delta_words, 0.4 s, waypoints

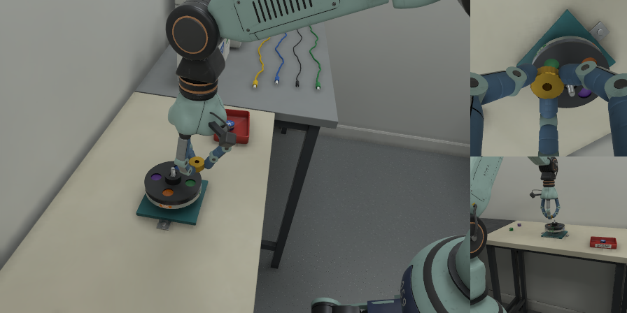R -36 426 476, -1 100 1, -100 -1 -8, 23, tips 0 -20 146, 16 10 145, -17 10 145. Camera 547, 5 65 76, 100 -8 0

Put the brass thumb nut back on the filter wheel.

R left 30 away 10 ccw 16 close 15t500514493i482489490m516490491
